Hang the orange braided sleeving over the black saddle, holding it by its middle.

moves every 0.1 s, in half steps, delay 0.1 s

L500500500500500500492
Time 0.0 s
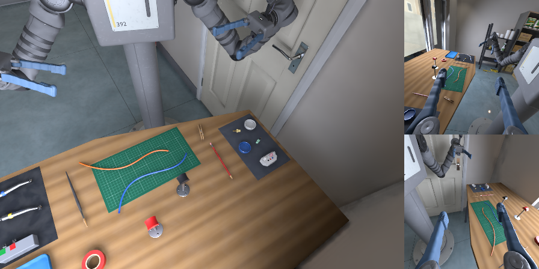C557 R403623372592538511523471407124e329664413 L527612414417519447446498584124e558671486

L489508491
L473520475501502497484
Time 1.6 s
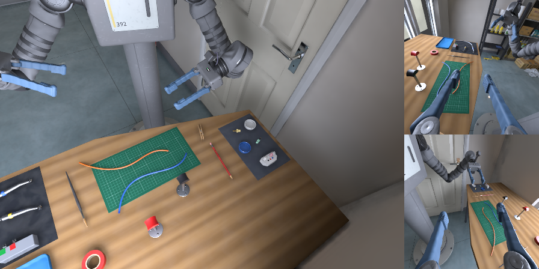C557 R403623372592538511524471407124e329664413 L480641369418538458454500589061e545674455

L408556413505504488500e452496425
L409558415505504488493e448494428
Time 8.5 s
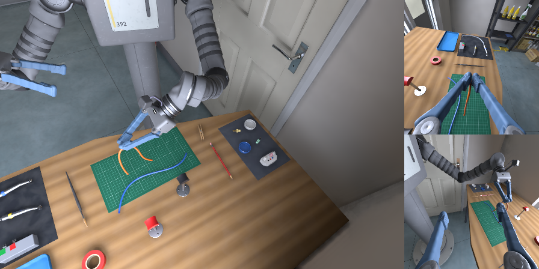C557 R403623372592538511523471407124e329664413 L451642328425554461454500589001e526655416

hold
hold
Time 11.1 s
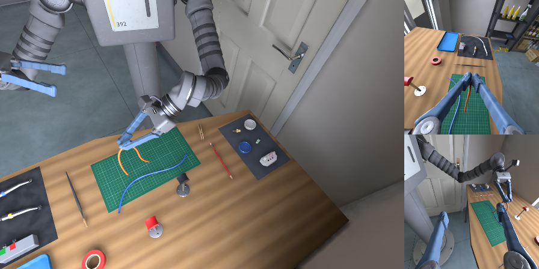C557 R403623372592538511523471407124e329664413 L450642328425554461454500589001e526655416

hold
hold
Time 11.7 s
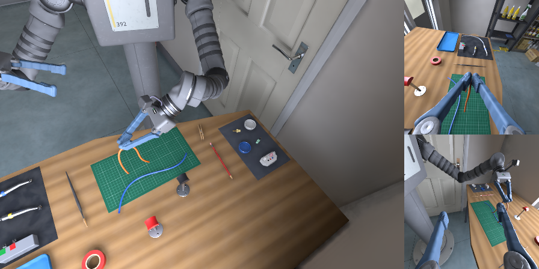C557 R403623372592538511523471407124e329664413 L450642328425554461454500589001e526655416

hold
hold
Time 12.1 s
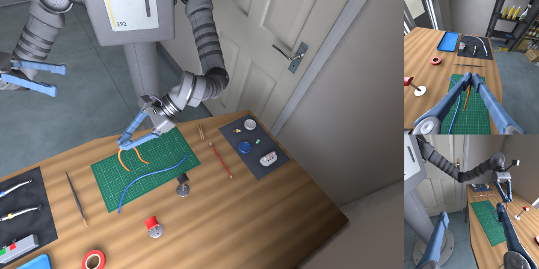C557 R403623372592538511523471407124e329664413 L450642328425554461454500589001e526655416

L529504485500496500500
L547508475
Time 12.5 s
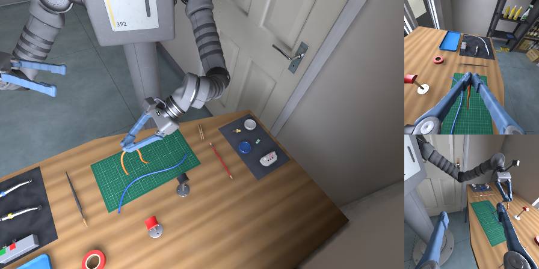C557 R403623372592538511523471407124e329664413 L454643326426554460453500588001e527655416

L577512464e521494506
L586516461498492501500e525492505
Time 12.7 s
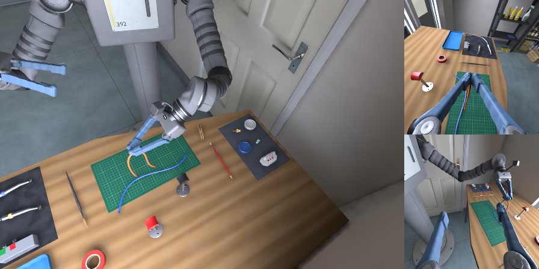C557 R403623372592538511523471407124e329664413 L459643323426554459452500588001e529654416

L595516460500492500500e529488506
L600518463500492500500
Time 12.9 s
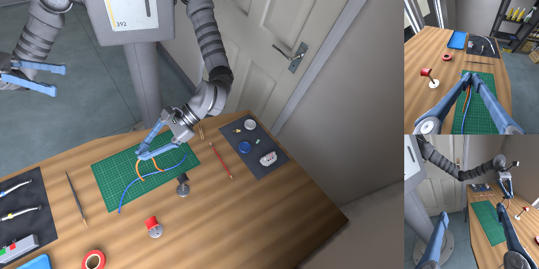C557 R403623372592538511523471407124e329664413 L468645319427553458450500586001e532653417

L603520466500492500500
L596520471
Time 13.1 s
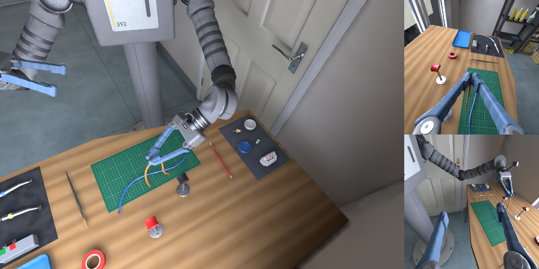C557 R403623372592538511523471407124e329664413 L476646316428553456448500585001e535652417

L589520477
L576524483
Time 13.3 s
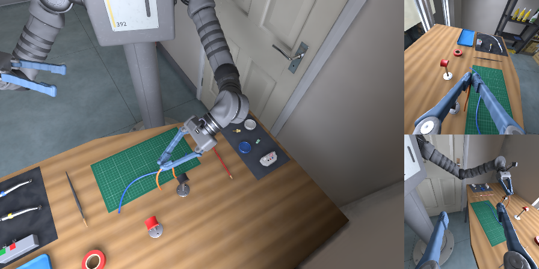C557 R403623372592538511523471407124e329664413 L482648314428553455447500585001e536651418

L563532487
L541540491
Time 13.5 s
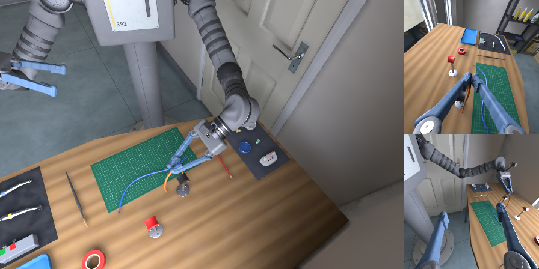C557 R403623372592538511523471407124e329664413 L490650312428553455447500584001e540649418

L524544495e497516509
L510542499
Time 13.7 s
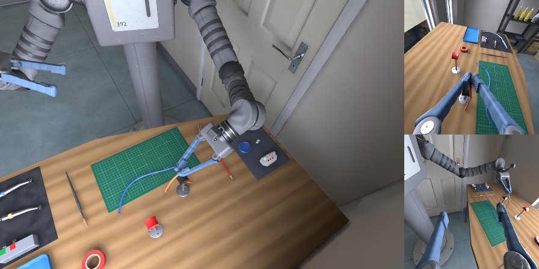C557 R403623372592538511523471407124e329664413 L493652312428553455446500584001e540649419

L504534499
L500522500
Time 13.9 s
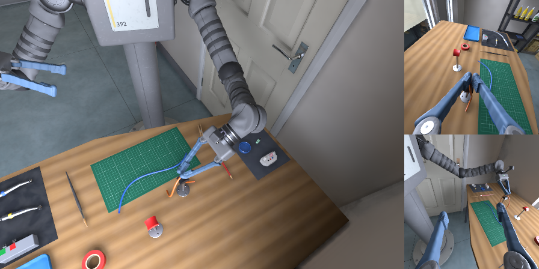C557 R403623372592538511523471407124e329664413 L494657312428553455446500584001e539651420

hold
hold
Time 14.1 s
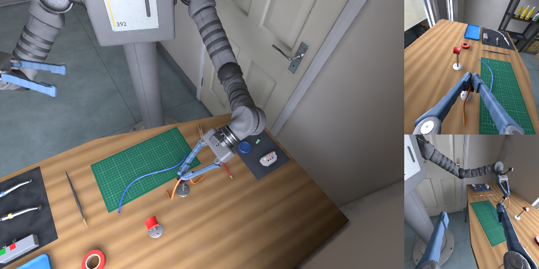C557 R403623372592538511523471407124e329664413 L494659312428553455446500584001e539652420

L500500500
hold
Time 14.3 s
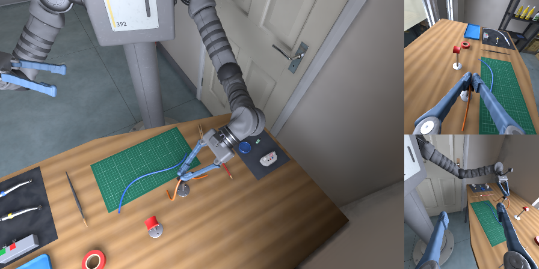C557 R403623372592538511523471407124e329664413 L494659312429553455446500584001e539652420

hold
hold
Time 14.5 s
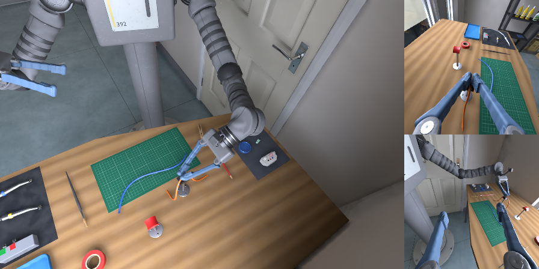C557 R403623372592538511523471407124e329664413 L494659312429553455446500584001e539652420

hold
hold
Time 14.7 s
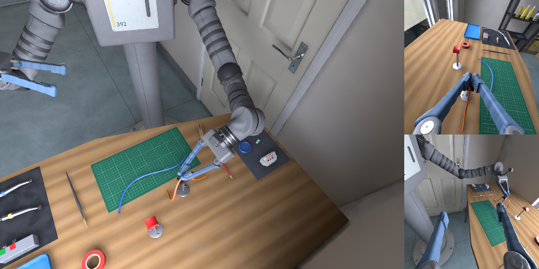C557 R403623372592538511523471407124e329664413 L494659312429553455446500584001e539652420

hold
L500500500500500500521
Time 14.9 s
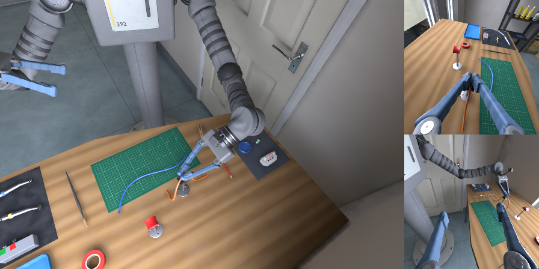C557 R403623372592538511523471407124e329664413 L494659312429553455446500584001e539652420

hold
hold
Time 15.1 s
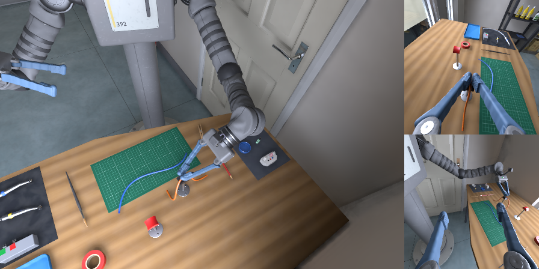C557 R403623372592538511523471407124e329664413 L494659312429553455446500584001e539652420

hold
hold
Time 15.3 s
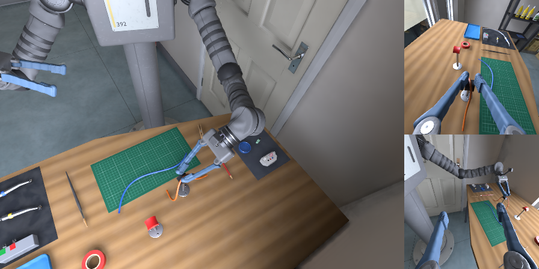C557 R403623372592538511523471407124e329664413 L494659312429553455446500584022e539652420

hold
L500496500500500500521
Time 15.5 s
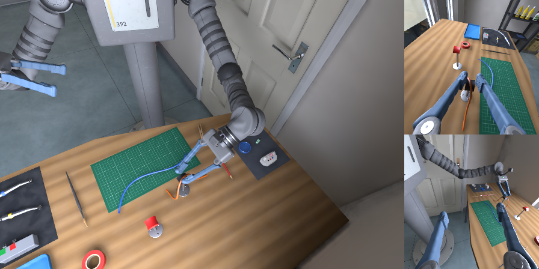C557 R403623372592538511523471407124e329664413 L494659312429553455446500584022e539652420

L503484501
L505466503500500500525
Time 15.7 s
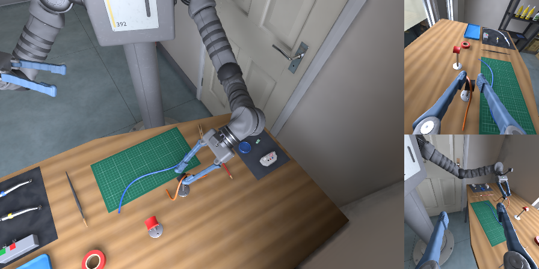C557 R403623372592538511523471407124e329664413 L494659312429553455446500584043e539652420

L513450509
L521436514500500500524
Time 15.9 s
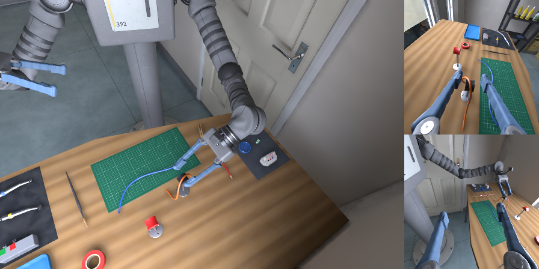C557 R403623372592538511523471407124e329664413 L495657312429553455446500584059e540651420

L534426523
L544420528500500500525
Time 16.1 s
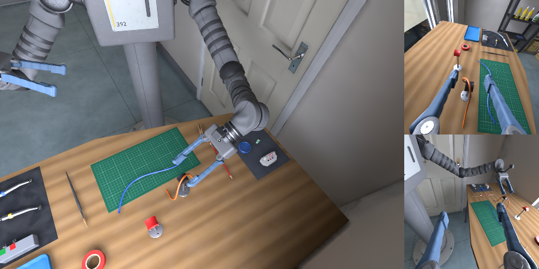C557 R403623372592538511523471407124e329664413 L497650313429553454446500584083e543648420

L552424532e538472509
L552428532500500500525
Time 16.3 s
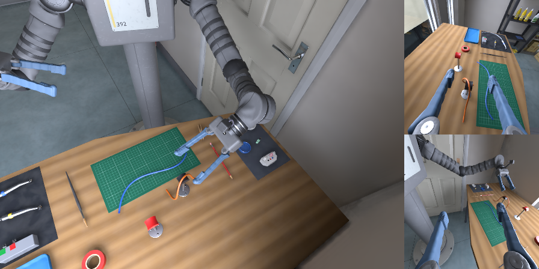C557 R403623372592538511523471407124e329664413 L500644315429553454446500584104e547645420

L547440530
L537454526
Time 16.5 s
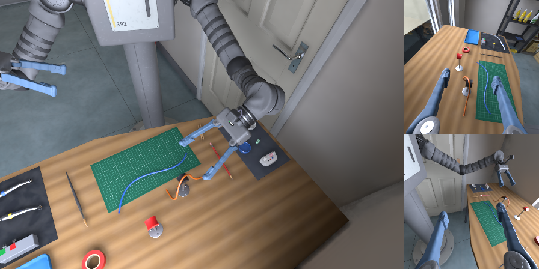C557 R403623372592538511523471407124e329664413 L504638318429553454446500584124e549643421

L524470516
hold
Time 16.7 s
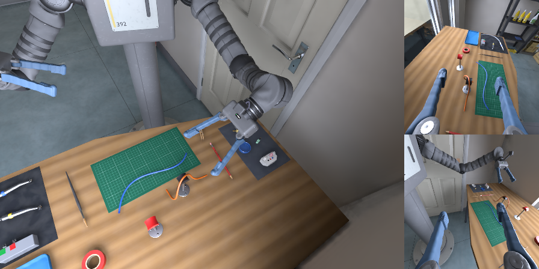C557 R403623372592538511523471407124e329664413 L508634320429553454446500584124e552642422

hold
hold
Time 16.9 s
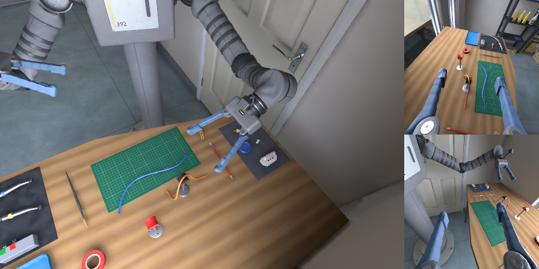C557 R403623372592538511523471407124e329664413 L508633321429553454446500584124e552641422

hold
hold
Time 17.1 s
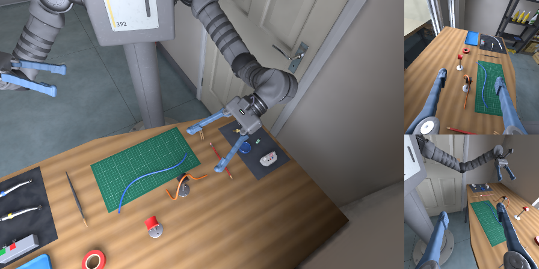C557 R403623372592538511523471407124e329664413 L508633321429553454446500584124e552641422

L500500500
hold
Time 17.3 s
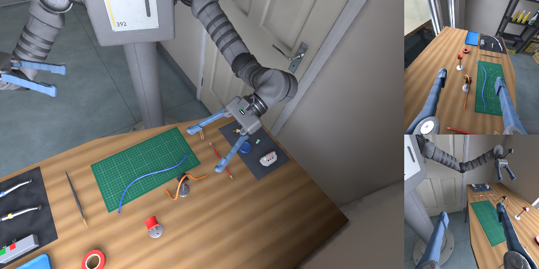C557 R403623372592538511523471407124e329664413 L508633321429553454446500584124e552641422

hold
hold
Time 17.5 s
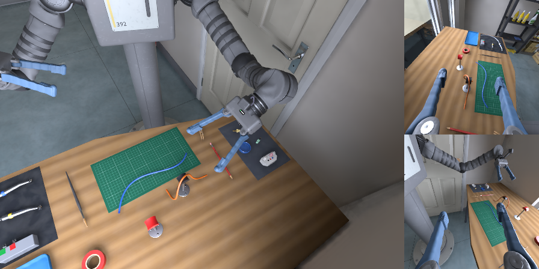C557 R403623372592538511523471407124e329664413 L508633321429553454446500584124e552641422

hold
hold
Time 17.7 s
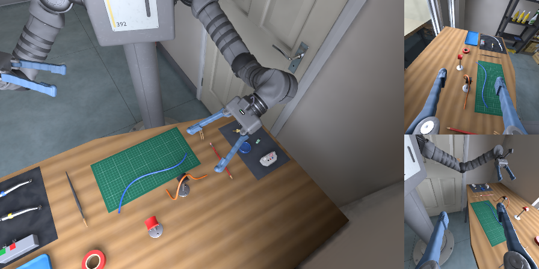C557 R403623372592538511523471407124e329664413 L508633321429553454446500584124e552641422

done
